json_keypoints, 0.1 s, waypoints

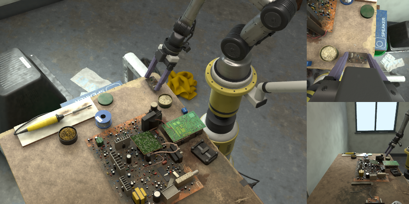R 203 -179 27, 48 0 -88, 0 -100 0, 61. Camera 762 723 1177, -34 -54 -77, -86 50 3
{"arm": {"points": [145.8, -178.6, 131.9, 203.2, -138.2, 26.5, 203.4, -219.0, 26.6]}}

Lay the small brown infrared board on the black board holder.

{"arm": {"points": [150.1, -169.9, 169.9, 208.2, -134.5, 64.9, 208.2, -205.3, 64.9]}}
